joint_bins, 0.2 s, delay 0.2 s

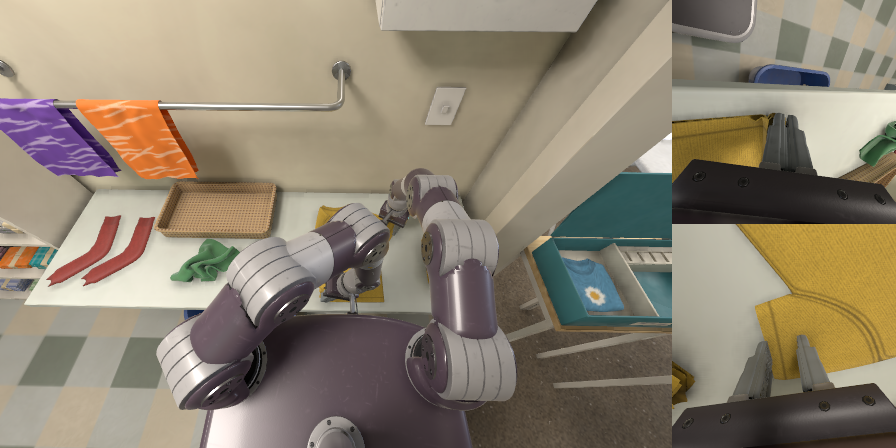R joints 1 70 30 45 0 36 29, 544 -202 15, -1 0 -100, 51 86 -1, 31. L joints -51 56 38 81 144 -34 -94, 282 34 25, 2 51 -86, 1 86 51, 2. Torso joints 820. Base. Head 0 57. Camera 12 -1 882, 54 0 -84, 0 -100 0

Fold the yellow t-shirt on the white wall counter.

128 128 128 128 128 128 128 85 128 125 129 130 129 135 128 1 128 128 128 128 128 128
